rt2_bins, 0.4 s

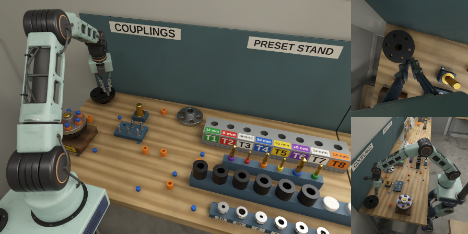R 641 194 121, 17 10 -98, 49 -87 0, 10. Base. Camera -225 -414 797, 72 21 -66, 28 -96 -1

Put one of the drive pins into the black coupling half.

0 172 175 124 128 128 105 255 128 128 128
